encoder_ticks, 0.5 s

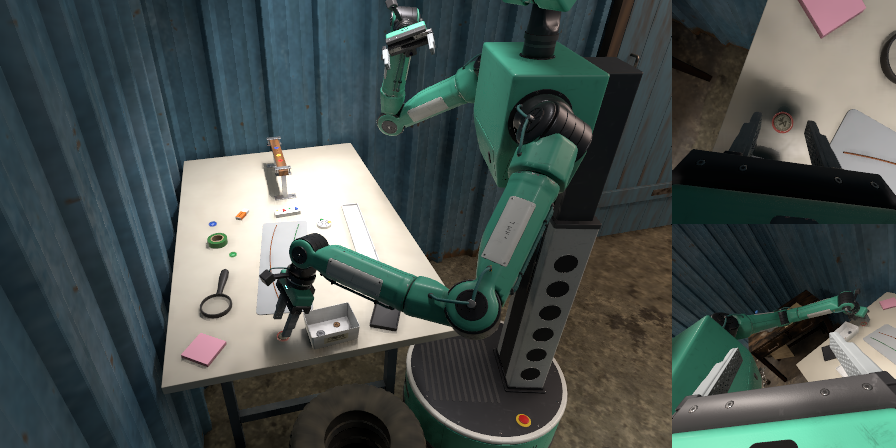R joints 50 26 -3 139 -72 85 25, 349 -98 554, -1 96 -28, 94 -9 -34, 110. L joints 33 43 -40 91 -147 81 58, 651 382 47, 34 18 -92, 47 -88 0, 54. Torso joints 740. Camera 459 1165 851, 6 -83 -55, -100 -6 -2
2620,2347,2017,3624,1232,3015,2335,110,2421,2535,1589,3084,375,2965,2711,54,740

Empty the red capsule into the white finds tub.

2620,2347,2017,3624,1232,3015,2335,110,2410,2518,1578,3037,358,2919,2704,54,740
